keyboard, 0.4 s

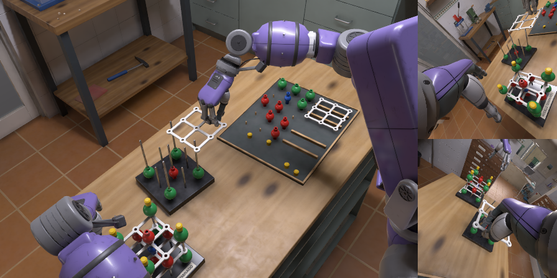R -22 753 783, -3 100 -4, -72 -5 -69, 1, tips 15 38 124, 25 54 126, 7 55 125, -10 42 56. L -271 702 410, 0 100 0, 30 0 -95, 96, tips 15 12 123, 21 -106 124, 4 -106 125, -13 -107 122. Base. Camera 978, -4 73 68, 100 6 0

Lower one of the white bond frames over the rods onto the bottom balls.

R> a64 s21 e2 x1 thumb 1 0 0 ring 0 1 -1
